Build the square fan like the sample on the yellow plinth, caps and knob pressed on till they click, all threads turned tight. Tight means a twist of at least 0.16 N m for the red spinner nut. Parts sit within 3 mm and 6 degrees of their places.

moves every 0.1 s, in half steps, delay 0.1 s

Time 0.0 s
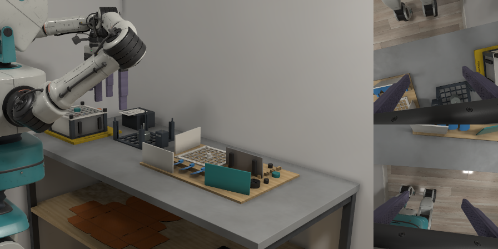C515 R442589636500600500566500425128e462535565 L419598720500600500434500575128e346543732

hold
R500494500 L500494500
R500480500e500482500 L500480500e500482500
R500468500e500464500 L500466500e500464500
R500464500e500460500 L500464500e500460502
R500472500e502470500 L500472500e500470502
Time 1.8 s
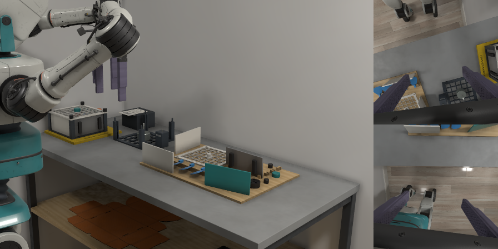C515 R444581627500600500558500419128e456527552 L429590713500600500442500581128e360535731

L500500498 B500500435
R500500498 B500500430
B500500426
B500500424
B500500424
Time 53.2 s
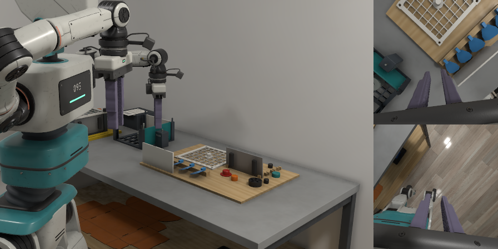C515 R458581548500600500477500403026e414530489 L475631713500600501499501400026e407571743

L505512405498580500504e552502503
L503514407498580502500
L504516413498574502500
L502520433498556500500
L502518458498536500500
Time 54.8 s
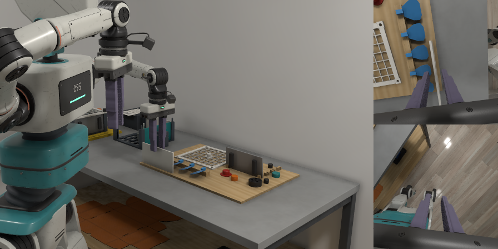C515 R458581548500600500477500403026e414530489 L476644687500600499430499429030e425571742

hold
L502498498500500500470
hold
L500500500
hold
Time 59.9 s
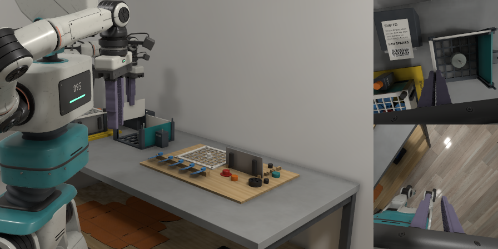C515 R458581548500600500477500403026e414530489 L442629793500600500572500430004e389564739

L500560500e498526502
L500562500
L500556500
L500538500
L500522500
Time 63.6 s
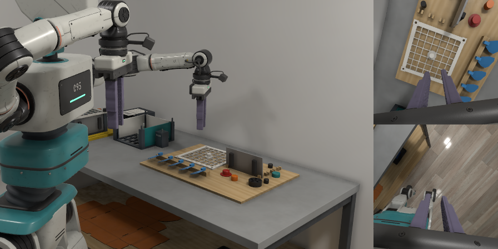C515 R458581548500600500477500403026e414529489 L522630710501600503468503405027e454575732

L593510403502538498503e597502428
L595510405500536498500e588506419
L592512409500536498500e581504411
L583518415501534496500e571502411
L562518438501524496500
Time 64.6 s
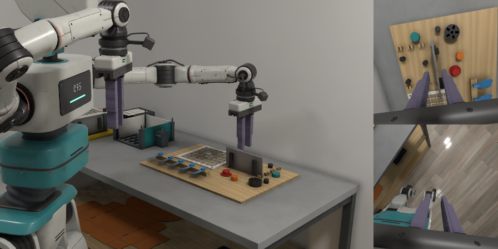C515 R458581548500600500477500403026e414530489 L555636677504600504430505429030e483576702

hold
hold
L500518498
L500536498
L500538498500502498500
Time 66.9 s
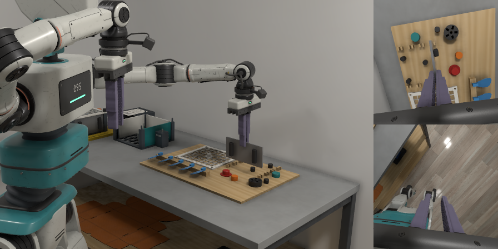C515 R458581548500600500477500403026e414530489 L552632679505600504430506429004e480575706

L417462562
L403470572497500504500
L397476577
L396478579
L396482579
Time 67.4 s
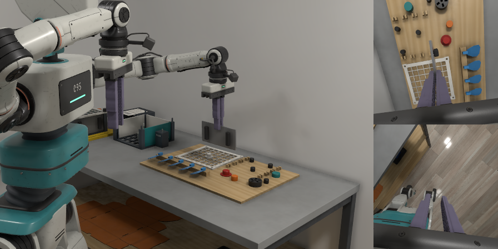C515 R458581548500600500477500403026e414530489 L526623698505600503430505429004e458573729

L395484576497500504500
L394486578
L394488578
L396488579499500504500
L396488579e385488518
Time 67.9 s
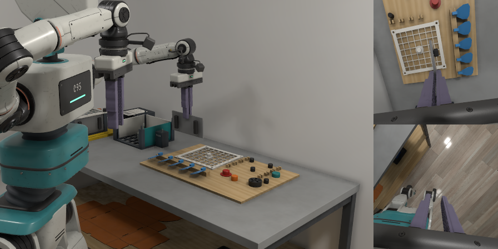C515 R458581548500600500477500403026e414530489 L498619720503600502429503429004e426569742

L396490579497498504500e387496508
L396492579e387494498
L395494576e384480487
L397494577500500502500e389460476
L396494579e398466469
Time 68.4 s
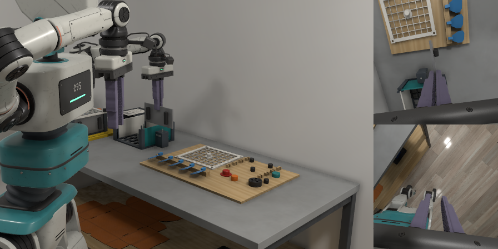C515 R458581548500600500477500403026e414530489 L469617741502600500430501429004e394564740

L398494579500500502500e414486468
L401500575e427498468
L406506570e440504471
L431508553502500502500
L458510531
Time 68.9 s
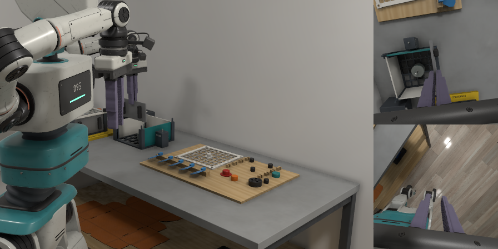C515 R458581548500600500477500403026e414530489 L444618760501600499430500429004e375563732

L481506513
L495502503500500502500
L502500500
hold
L502502500
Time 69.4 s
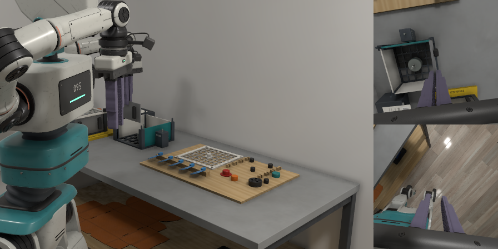C515 R458581548500600500477500403026e414530489 L442619762500600499430500429004e374563732

L502510500
L502520500
L502526500
L500524500
L500518500
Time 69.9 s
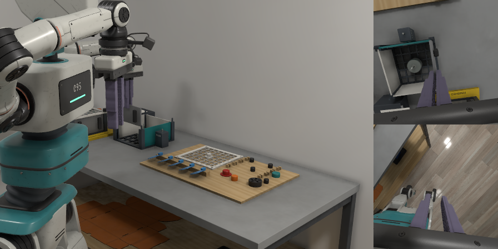C515 R458581548500600500477500403026e414530489 L442624762500600499430499429004e374564732

L500514500
hold
hold
hold
L500514500
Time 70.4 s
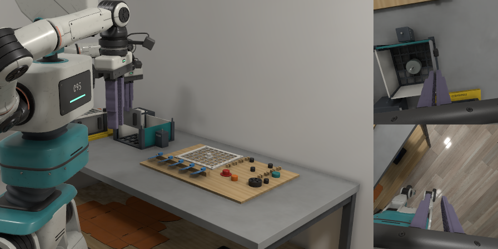C515 R458581548500600500477500403026e414530489 L442626762500600499430500429004e374565732

L500532500e496516499
L500548500
L500560500
L500562500
L500556498500500498500
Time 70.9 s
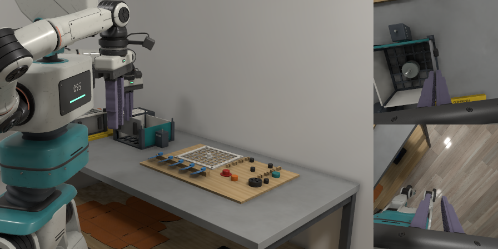C515 R458581548500600500477500403026e414530489 L442639762500600499430499429004e373568732

L500538500e498518500
L500522500
L500510500
hold
hold
L500502500500500502516
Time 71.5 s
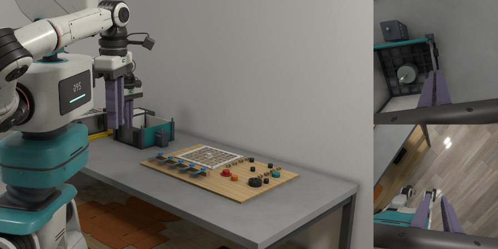C515 R458581548500600500477500403026e414530489 L442645762501600500430500429004e373571732

hold
L500502500500500500500
hold
hold
hold
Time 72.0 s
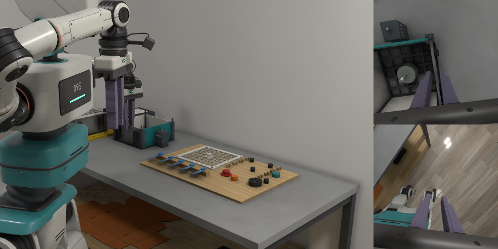C515 R458581548500600500477500403026e414530489 L442645762501600499430500429020e373571732

L500492500
L500480500
L500464500
L500446500
L513446486500504500503
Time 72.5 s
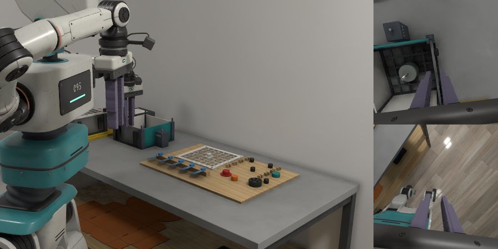C515 R458581548500600500477500403026e414530489 L442639762501600499430500429020e373568731

L535460464500510500500e517496509
L561478442500516500506e539502521
L580488427500520502500e552498528
L590496417500522500504e569500533
L591502413498524500500e577506532
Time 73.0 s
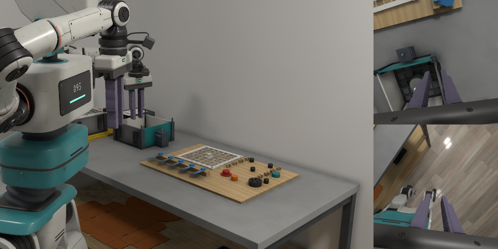C515 R458581548500600500477500403026e414530489 L457632748500600500421500439029e384568737

L593504413498524500504e590498529
L591508413500524500500e599504524
L591508413500524500503e604514519
L593508413498524498500
L593510413498524498504
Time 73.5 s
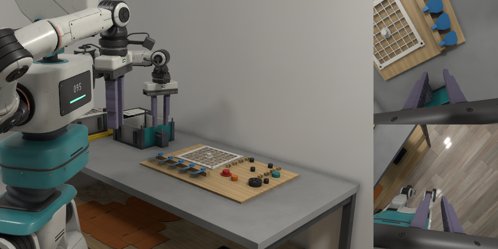C515 R458581548500600500477500403026e414530489 L482633724500600500409499458036e413569743

L591510413500522500500
L591512413500522500504
L593514413500524498500
L591514415498524498503
L591514415498524498500
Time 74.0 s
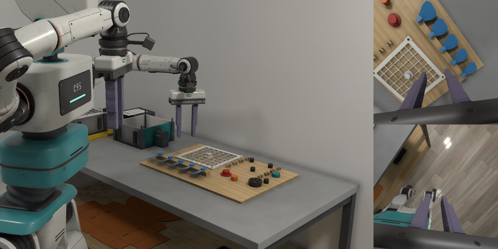C515 R458581548500600500477500403026e414530489 L507636700499600500402499479047e446573736

L591514413500524498504
L593516413500524498500e600508431
L593516415500524498503
L592516417500524498500
L593518415500524498504
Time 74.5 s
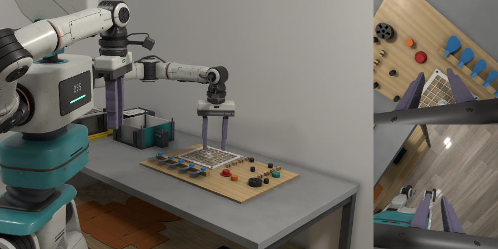C515 R458581548500600500477500403026e414530490 L533641676499600500400499502054e473576715

L593520415500524498500
L588520421499522496503
L578520429499520496500
L568520441500518498500
L553520457500512498500
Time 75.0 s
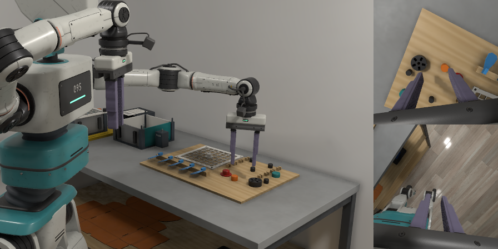C515 R458581548500600500477500403026e414530490 L555646654498600499403499523061e489578683

L535518474501508496500
L518510491
hold
hold
hold
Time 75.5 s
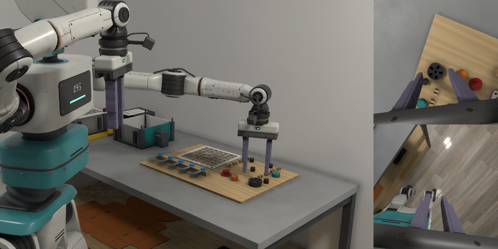C515 R458581548500600500477500403026e414530490 L561649649500600500404500528061e491579674

L502510502
L502522502
L500536502
L500540500
L500534500
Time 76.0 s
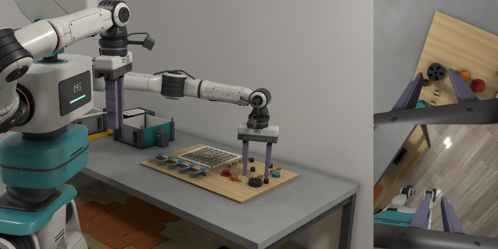C515 R458581548500600500477500403026e414530489 L561655649500600500404500528061e491582673

L502522500
hold
L500502500
L500500500500500498460
L500500500500500500460
